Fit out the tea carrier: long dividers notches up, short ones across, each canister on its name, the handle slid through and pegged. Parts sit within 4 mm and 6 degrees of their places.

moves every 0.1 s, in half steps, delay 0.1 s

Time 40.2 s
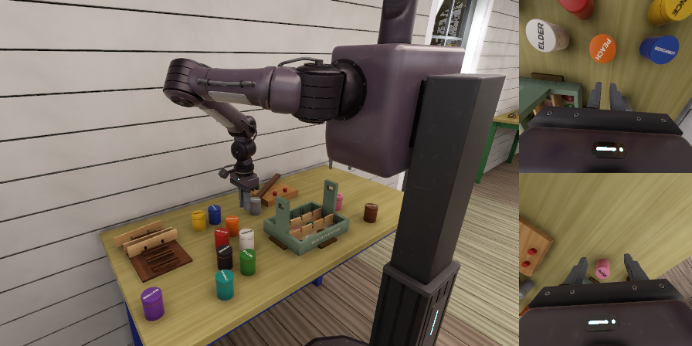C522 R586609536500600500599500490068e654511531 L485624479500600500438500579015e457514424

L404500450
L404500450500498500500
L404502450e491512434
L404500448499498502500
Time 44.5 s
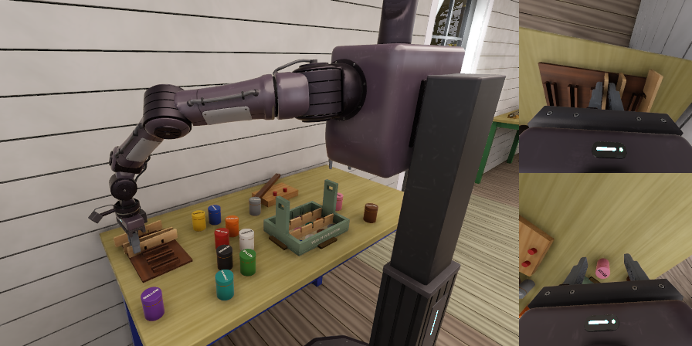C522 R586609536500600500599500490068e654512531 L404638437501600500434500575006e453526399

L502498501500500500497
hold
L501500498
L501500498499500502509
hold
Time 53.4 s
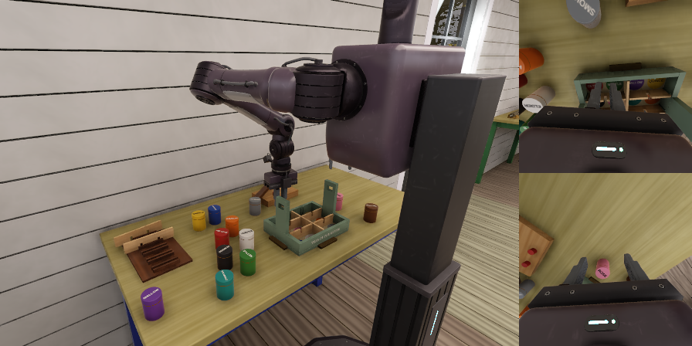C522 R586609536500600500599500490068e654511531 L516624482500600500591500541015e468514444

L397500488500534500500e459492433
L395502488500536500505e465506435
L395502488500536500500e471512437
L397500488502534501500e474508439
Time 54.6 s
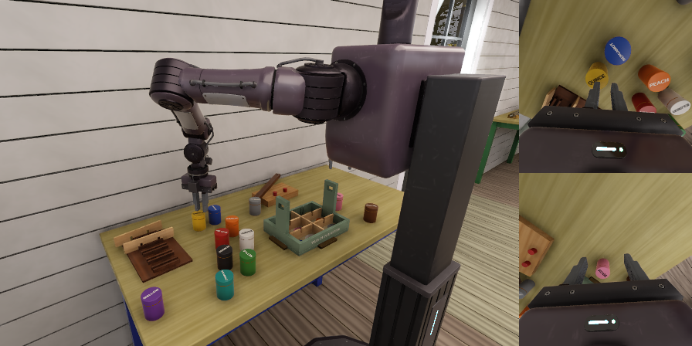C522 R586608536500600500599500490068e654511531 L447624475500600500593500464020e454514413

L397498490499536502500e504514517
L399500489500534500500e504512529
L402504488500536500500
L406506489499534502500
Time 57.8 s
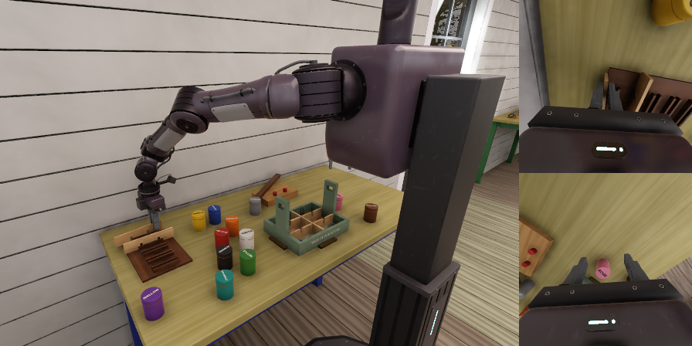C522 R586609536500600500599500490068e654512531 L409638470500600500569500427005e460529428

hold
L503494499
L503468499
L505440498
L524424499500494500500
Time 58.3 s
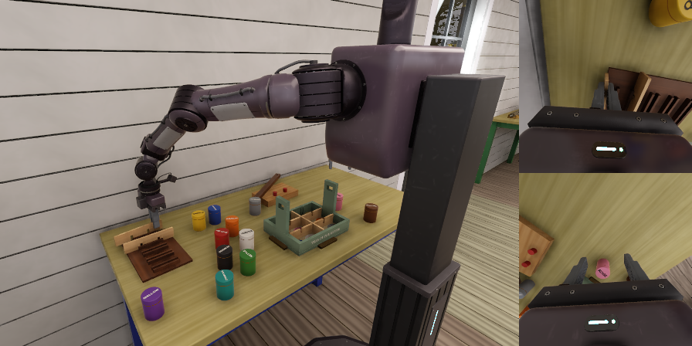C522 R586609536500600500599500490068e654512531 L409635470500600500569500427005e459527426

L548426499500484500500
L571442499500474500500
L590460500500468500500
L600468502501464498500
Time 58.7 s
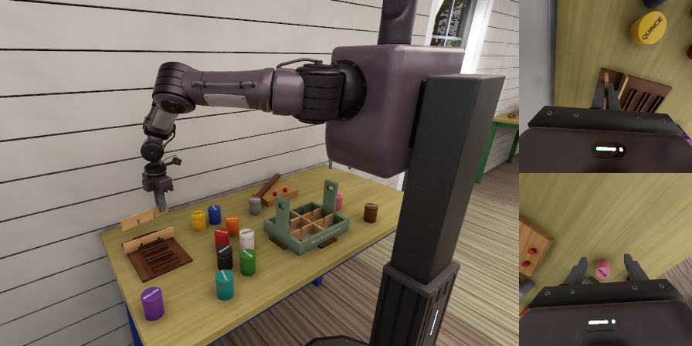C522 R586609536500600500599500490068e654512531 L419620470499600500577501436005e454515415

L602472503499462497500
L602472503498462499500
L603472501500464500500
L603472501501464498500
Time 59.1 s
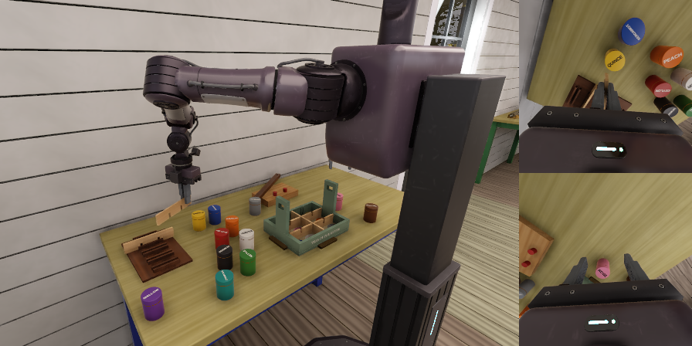C522 R586609536500600500599500490068e654512531 L440614472500600500591500460005e453512406

L602474503501462498500
L602474503498462499500
L602472503498464499500e502488518
L602472503501464498500e505478526
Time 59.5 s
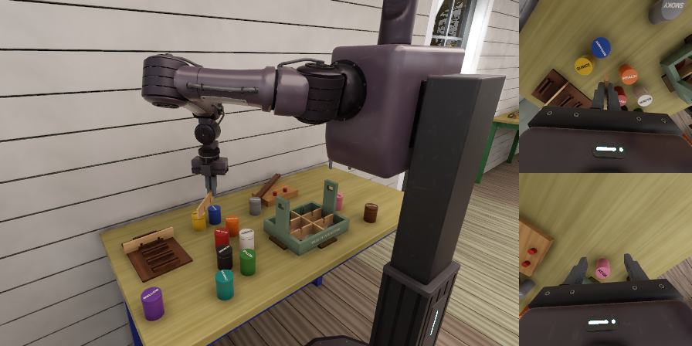C522 R586609536500600500599500490068e654512531 L463607473500600500599500487005e453511405

L601472500501462498500e510474536
L603472501500462500500e512468546
L603472501500462500500e515470551
L602472503499462497500e521468557
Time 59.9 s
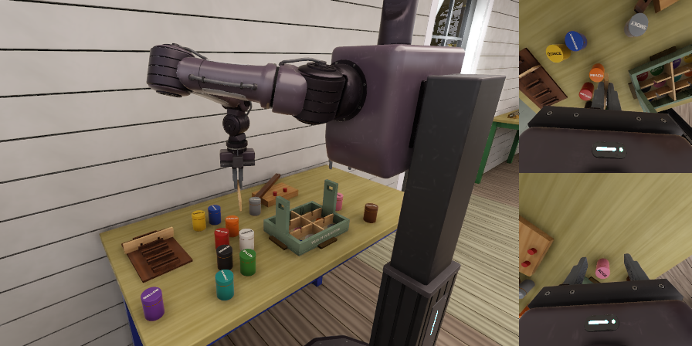C522 R586609536500600500599500490068e654512531 L485601474500600501599500515005e455505412

L600474502499462497500e528466562
L598476501500462500500e526480561
L596480501500464500500e527502564
L584502500500468500500
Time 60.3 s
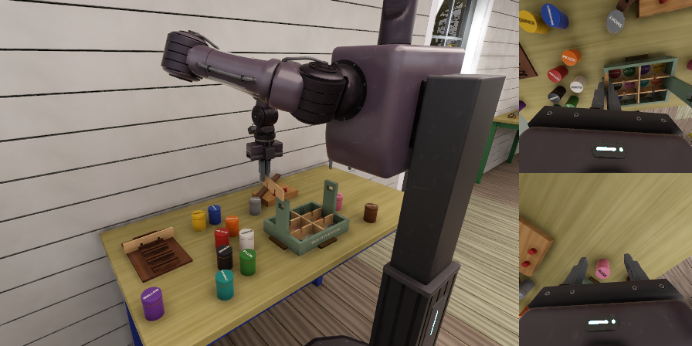C522 R586609536500600500599500490068e654512531 L508595475500600500591500542005e460499426

L566530500500472500500
L542564501501484498500
L520594499
L505606498
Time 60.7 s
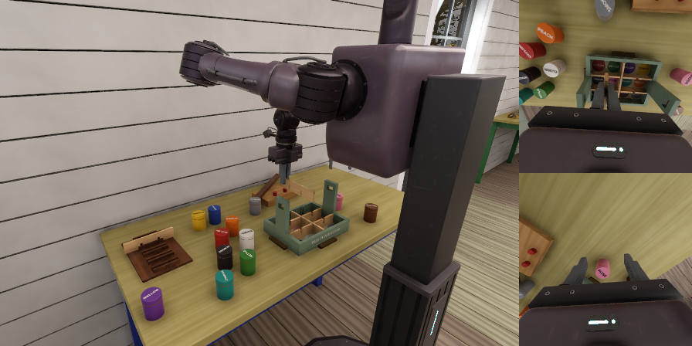C522 R587609536500600500599500490068e654511531 L522601476500600500581500559005e465505439

L499604497
L499584497e510546512
L500560496e511528511
L501532496e505518504
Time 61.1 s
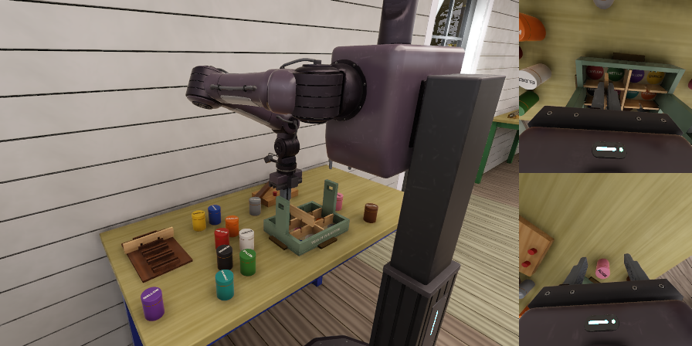C522 R586609536500600500599500490068e654512531 L523623476500600500581500559005e467518443

L499510497
hold
hold
hold
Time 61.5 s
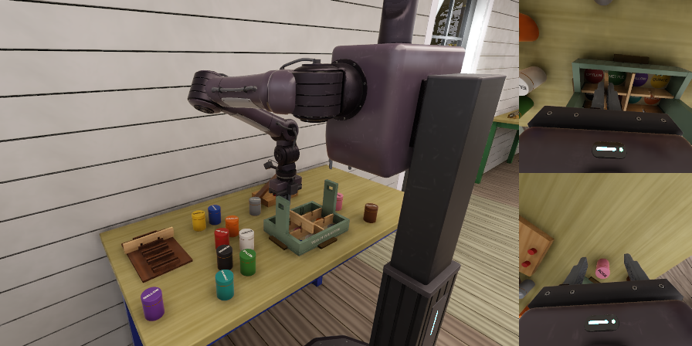C522 R586609536500600500599500490068e654511531 L523627475500600500581499559005e468520443

L501500498
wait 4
L501504498
L501510498
L500512500499498502500
L498512499
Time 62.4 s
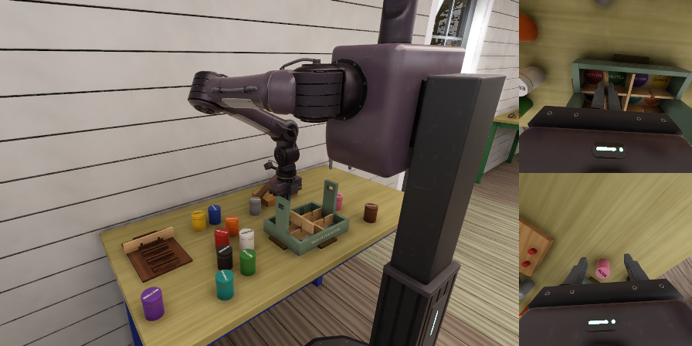C522 R586609536500600500599500490068e654511531 L523628475500600500581500559005e468521443

L498512499500500500500
L501510498
L501510498
L501512498
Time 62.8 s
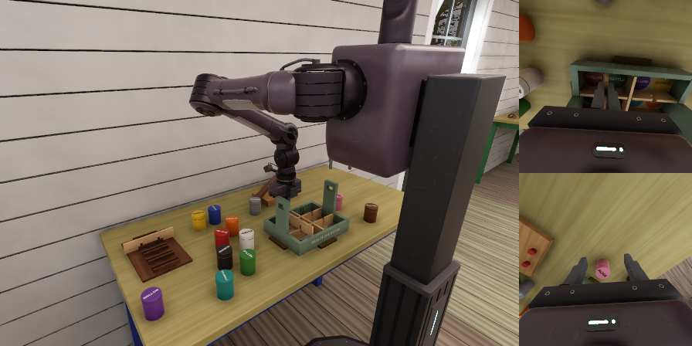C522 R586609536500600500599500490068e654511531 L523630476500600500581500559005e468523444

L501512498
L501512498
L501512498
L501514498
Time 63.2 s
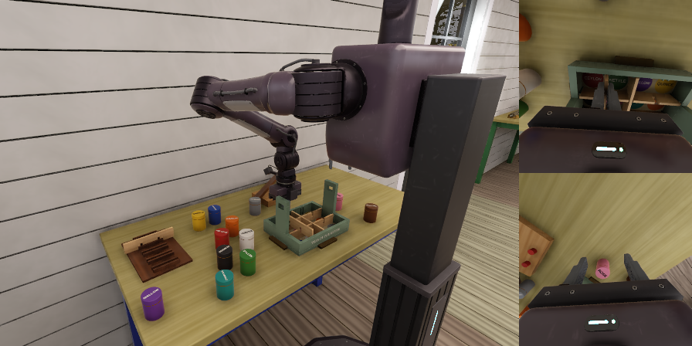C522 R586609536500600500599500490068e654511531 L523633476500600500581500559005e469524444

L501514498
L501512498
L501512498
L501512498
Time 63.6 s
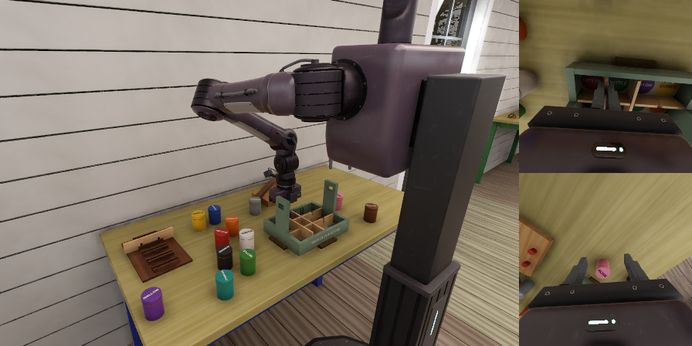C522 R586609536500600500599500490068e654511531 L523635476500600499581500559005e469526445

L501512498
L501512498
hold
L501504498
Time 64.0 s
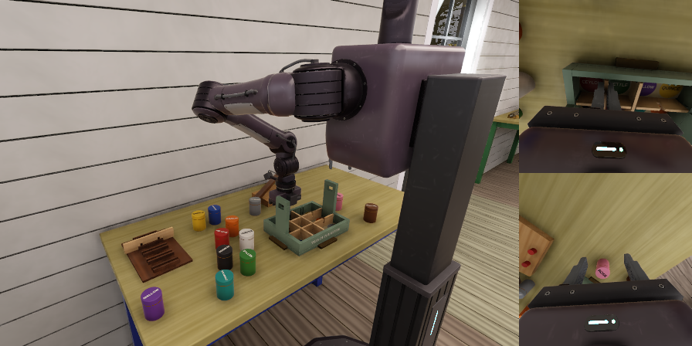C522 R586609536500600500599500490068e654511531 L523638476500600500581500559005e470527445

hold
hold
L501502498
L501500498500500500510
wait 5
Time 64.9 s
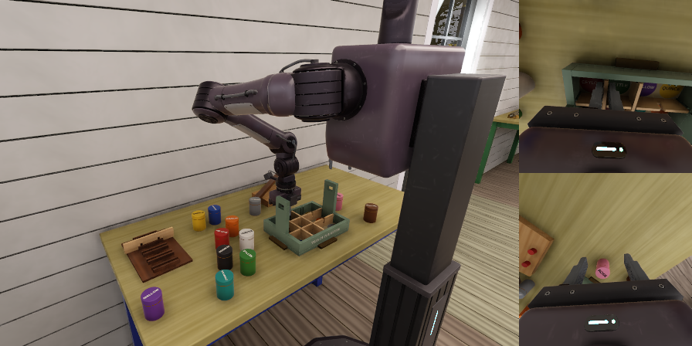C522 R586609536500600500599500490068e654511531 L523638476500600500581500559015e470527445

L499496497
L499470497
L494442498
L476440495500510500500
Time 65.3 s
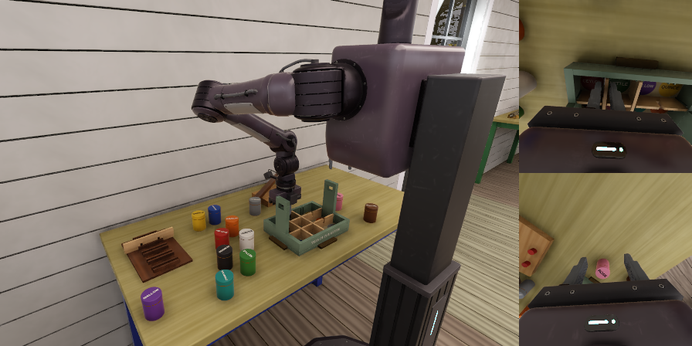C522 R586609536500600500599500490068e654511531 L523635476500600500581500559015e469526444

L454452491500522500500e471452465
L434472488500530500500e468458455
L422492485500534500500e470468450
L418500485500536500500e470482444
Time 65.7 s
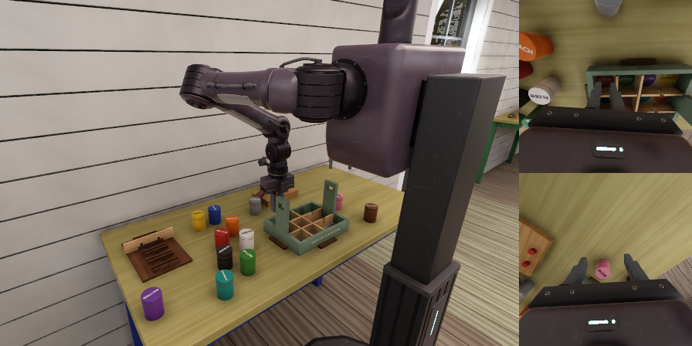C522 R586609536500600500599500490068e654511531 L513624474500600500588500547015e463516437

L415500487500538500500e469500435
Re497494501 L416500485500538500500e471504435
L418502485500536500505e476510435
L418502485500538500500
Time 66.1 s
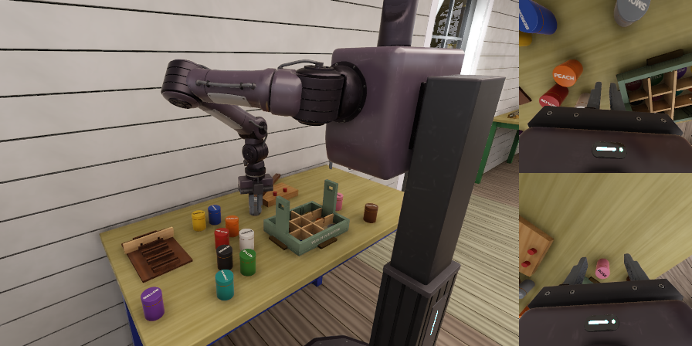C522 R586608536500600500599500490068e654512531 L495624471500600500598500520015e457514423

L416502485500538500500e486504443
L417500487500538500500e488508448
L418500485500538500500e494500461
L418500485500536500500e494500466
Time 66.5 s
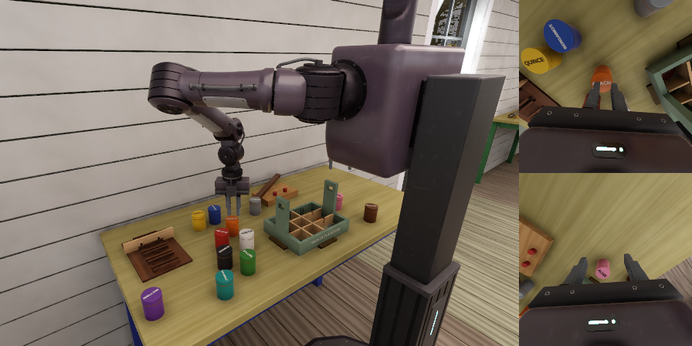C522 R586609536500600500599500490068e654511531 L476624468501600500600499492020e453515410

L418500485500536500500e496508466
L418500485502538501500
L417500487502538501500
L419500488499538502500
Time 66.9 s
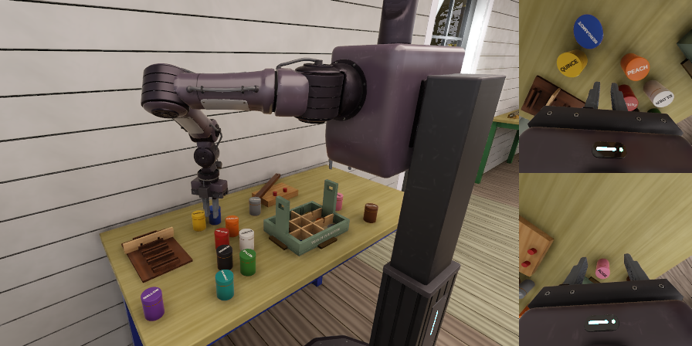C522 R586609536500600500599500490068e654511531 L458624465501600500593499464020e453516402

L417500487499538502500
L417500487500538500500e499506497
L418500485500536500500
L420502484500536500500
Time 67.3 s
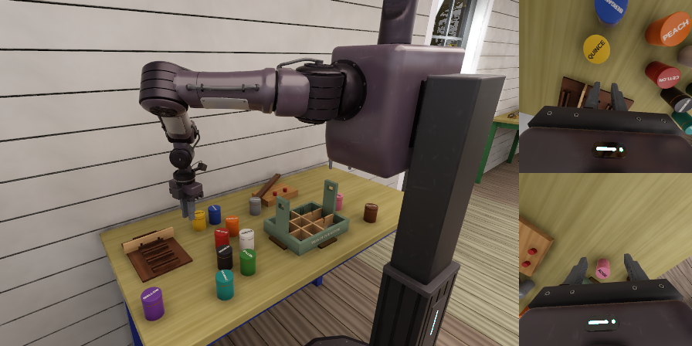C522 R586609536500600500599500490068e654512531 L439624462501600500579499439020e453515401

L428506487502536501500
L450522491501524503500
L474534494499512502500
L491524496
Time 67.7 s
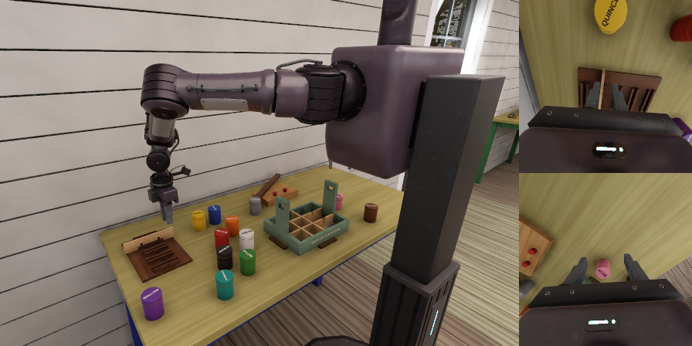C522 R586608536500600500599500490068e654512531 L424627459500600500563500422020e453516404

L498508499
hold
hold
hold
hold
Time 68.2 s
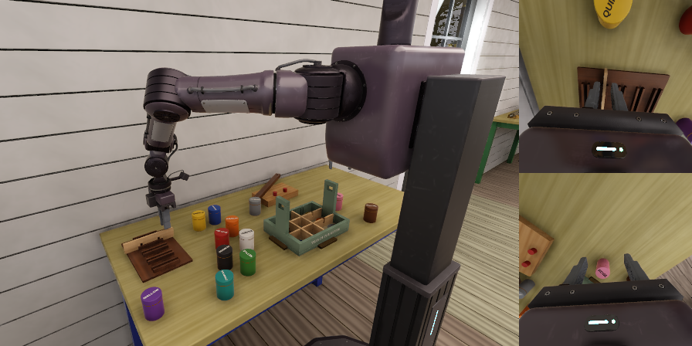C522 R586609536500600500599500490068e654512531 L422630459500600500561500421020e453518406

hold
L501514498
L501530498
L502538501
L502536501
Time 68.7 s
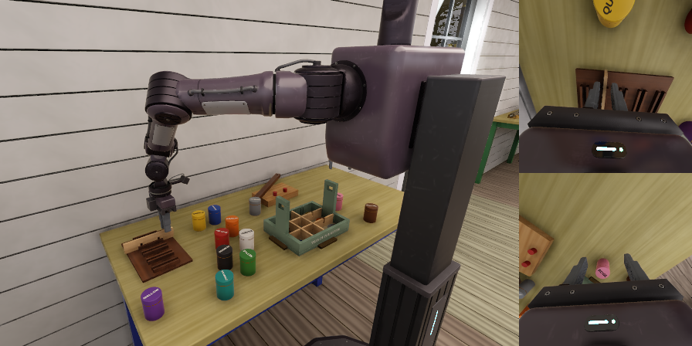C522 R586609536500600500599500490068e654512531 L422634459500600499561499421020e453520407

L501522498502502501500
hold
L501500498500500500500
L503500499500500500480
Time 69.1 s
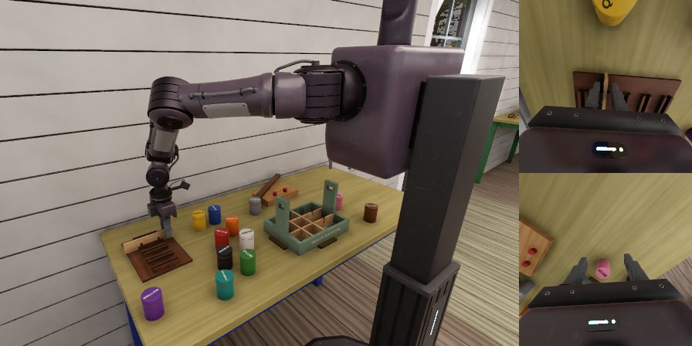C522 R586608536500600500599500490068e654512531 L422638459500600500561500420020e453523408

hold
hold
hold
hold
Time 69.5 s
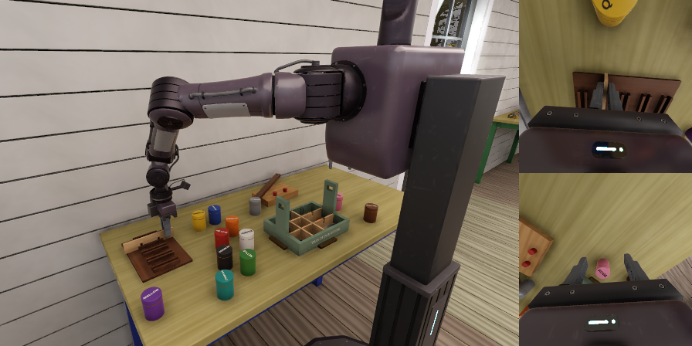C522 R586609536500600500599500490068e654512531 L422638459500600500561500420005e453523408

hold
R501498496 L501494498
R505486491501506498500 L501470498
R508476486501512498500 L504442501500498500500
R510482478503522497500 L521426508500494500500
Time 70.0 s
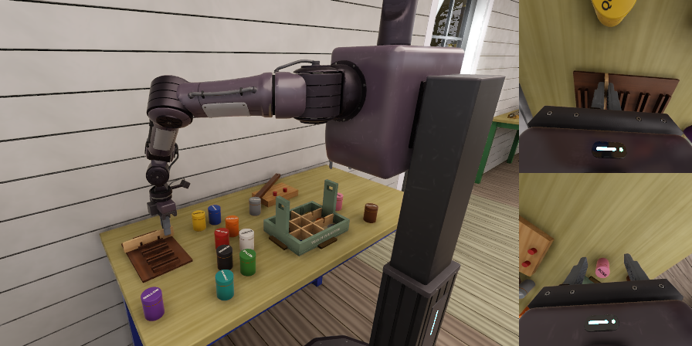C522 R587607535501600500599499488068e654511530 L422635459500600500561500420005e453521407

R512496475504532495500 L541428516500488500500
R515506473502536494500 L563452526500478500500
R513510471502536494500e492496505 L579478535498470499500
R514510469505536493500 L591492542498466499500
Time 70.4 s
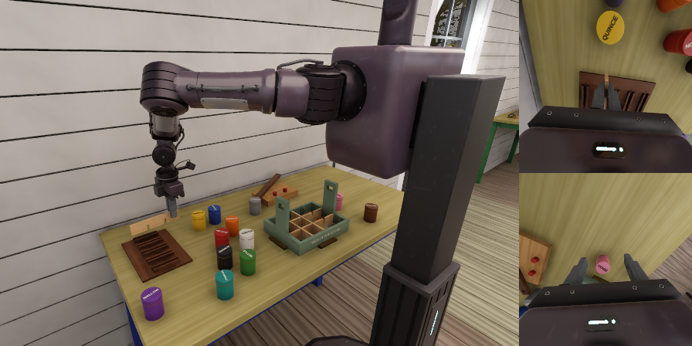C522 R589605530504600502594497467068e655512530 L430621463500600501568500427005e453515402

R514510469505536493500 L597498544500464500500
R515512467502536494500 L597502544500464500500
R517510468502536494500 L595500543501466498500
R516510470503536493500 L595500543501466498500e508506546
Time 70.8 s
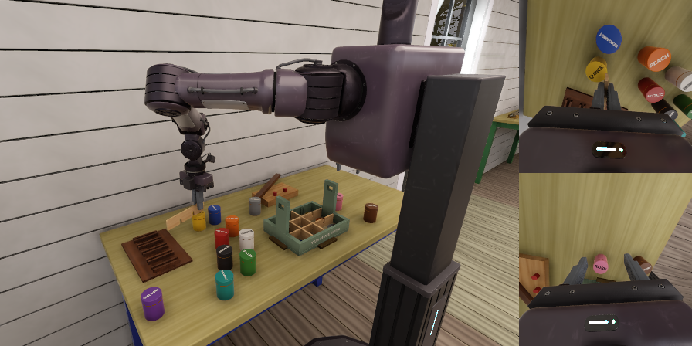C522 R592608523509600503581494442068e652512532 L451620473500600500585500448005e453516408

R514510469503536493500 L596500541500464500500
R515510467504534495500 L597500542500464500500
R515510467504534495500 L597500542500466500500
R515510467503536493500 L596500541500466500500
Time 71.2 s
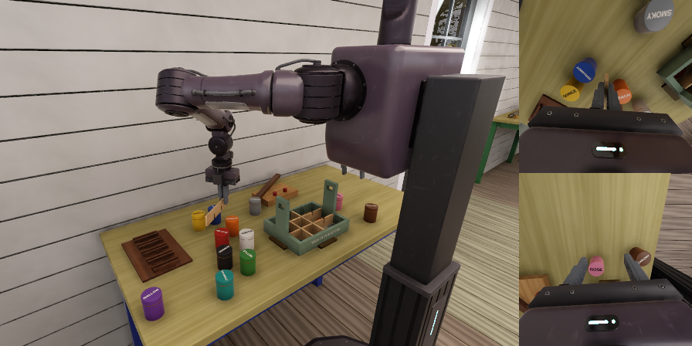C522 R595610517515599502562492422068e650513533 L472620483500600500596500472005e455518419

R514510469503536493500 L593500542502464501500
R512510468502536494500e483504506 L595502543500464500500
R513510466504536495500e483504506 L596500539500464500500
R515510467504536495500e483498506 L597500531500464500500
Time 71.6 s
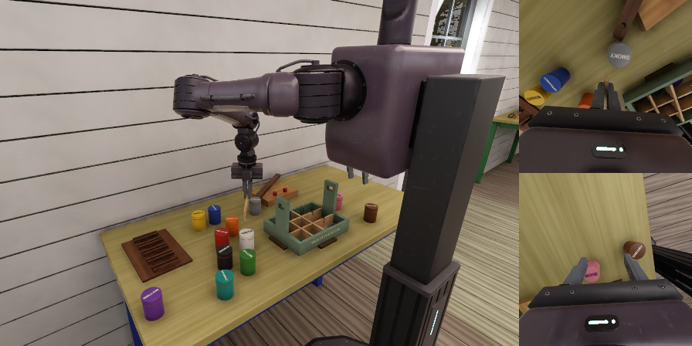C522 R598612510520598499538492408068e646514535 L493620493500600500600500499005e461523433

R515510467502536494500e478492507 L601500522500464500500
R513510466503536493500e480496507 L602500507502464501500e543496555
R515510467505536493500e485508505 L602500492502464501500e543492551
R515510467504536495500e490512503 L602498481500464500500e544492547
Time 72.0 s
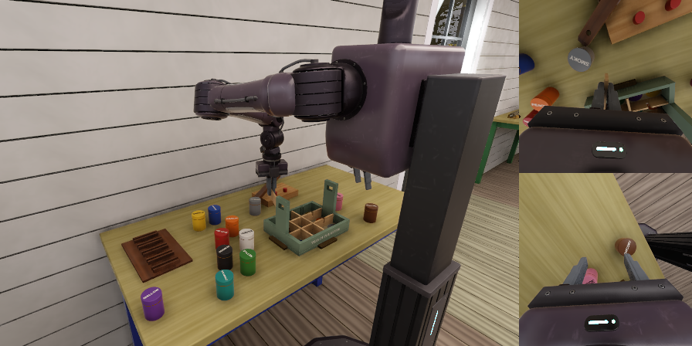C522 R601614503524597496511493401068e642514536 L515621499500600500597500526005e471525446

R513510466502536494500 L603500473499464497500e546498543
R513510466502536494500 L597504471501466498500e550496543
R511510466503536493500 L589512474500468500500e550506538
R510514469503534493500 L558526482500478500500e539520526
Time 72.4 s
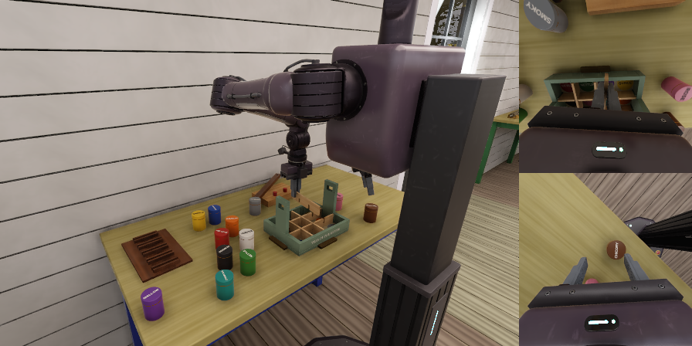C522 R604616496526596492483496402068e640516537 L537621494500600500586500551005e481524456

R507518475504532495500 L527538491
R508528479503522497500 L508528497
R506536483501510498500
R502524490500504500500
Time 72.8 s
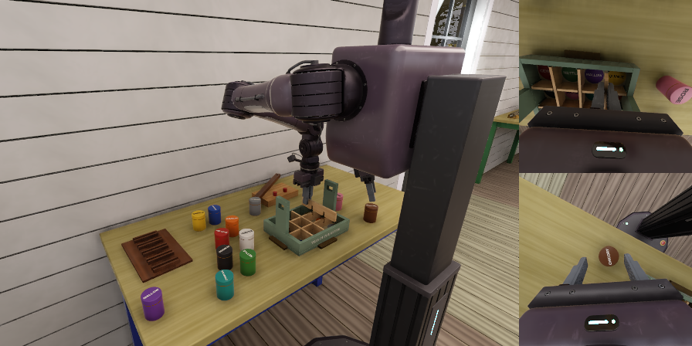C522 R607621491528595488461500408068e639520537 L546627492500600500581500559005e487528460

R501508496 L499500497
L499500497500498500500
hold
hold
